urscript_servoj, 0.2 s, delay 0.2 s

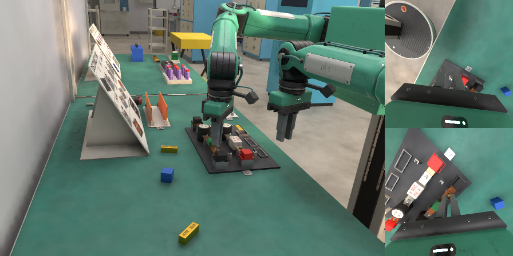R joints 96 2 -107 76 -80 75 110, 602 90 867, 0 0 -100, 61 79 0, 9. L joints 87 46 -89 128 87 -90 12, 441 165 906, 0 0 -100, 93 36 0, 18. Torso joints 571. Base. Camera 863 861 1229, -22 -90 -38, -97 22 4
servoj([1.6827, 0.0362, -1.8724, 1.3348, -1.3926, 1.3106, 1.9156]) # right
rq_move(234) # right
servoj([1.5181, 0.8111, -1.5560, 2.2283, 1.5230, -1.5740, 0.2146]) # left
rq_move(213) # left
set_torso([0.571])
set_base([0.000, 0.000, 0.0000])

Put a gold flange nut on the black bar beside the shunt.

servoj([1.6847, 0.0424, -1.8723, 1.3414, -1.3926, 1.3109, 1.9159]) # right
rq_move(255) # right
set_base([0.000, 0.000, -0.0002])
